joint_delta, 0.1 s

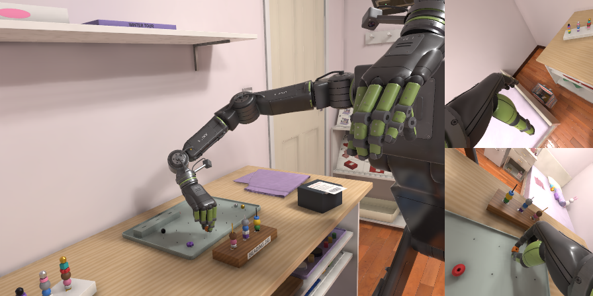R joints 81 52 -117 55 -35 71 64, 471 -382 39, 0 0 -100, -15 99 0, 3, tips 14 33 125, 16 58 126, 7 44 65, -10 41 58, -21 40 53. L joints 81 41 -40 105 60 -110 43, 509 227 403, 0 0 -100, -100 0 0, 96, tips 15 12 123, 21 -106 124, 4 -106 125, -13 -107 122, -28 -104 102. Torso joints 442. Base. Camera 934 502 511, -51 -83 -22, -84 53 -7

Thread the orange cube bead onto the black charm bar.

R548537489596468491538498t501508498i501492498m500501499r499501499l500500500 L500500500501500500500500 B500500500
